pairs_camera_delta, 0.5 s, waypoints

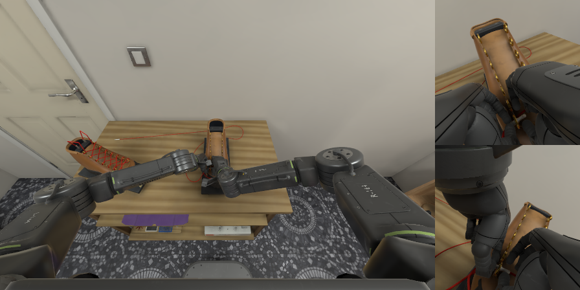R -23 100 708, -29 38 88, -2 -92 39, 6, tips 14 26 90, 15 53 92, 6 36 62, -8 34 56, -18 33 50. L -42 105 709, 38 67 64, 2 68 -73, 0, tips 15 -31 90, 16 -44 91, 6 -37 54, -8 -36 48, -18 -35 44. Base. Head 0 50. Camera 714, 0 -64 -77

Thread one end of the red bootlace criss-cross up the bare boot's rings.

R: position x=+0 y=+1 z=+2 grip=-6 thumb thumb_x=+0 thumb_y=+4 thumb_z=+0 index index_x=+0 index_y=-6 index_z=+0 middle middle_x=+0 middle_y=+0 middle_z=-1 ring ring_x=+0 ring_y=+0 ring_z=+0 little little_x=+0 little_y=+0 little_z=-1 | L: position x=+1 y=+0 z=+0 grip=+1 thumb thumb_x=+0 thumb_y=-4 thumb_z=-2 index index_x=+1 index_y=+4 index_z=-2 middle middle_x=+0 middle_y=+0 middle_z=+1 ring ring_x=+0 ring_y=+0 ring_z=+0 little little_x=+0 little_y=+0 little_z=+0 | base forward=+0 left=+0 turn_left=+0.0 | head pan=-0.1 tilt=+0.0
